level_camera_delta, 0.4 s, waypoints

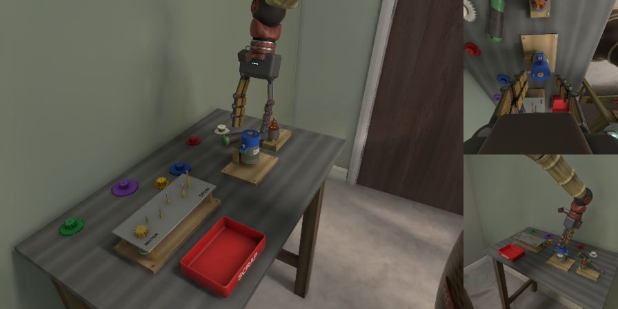R 37 407 771, -17 95 -26, 85 0 -53, 64. Camera 550, -2 55 84, 100 3 0

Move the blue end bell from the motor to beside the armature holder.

R500532499499500500500
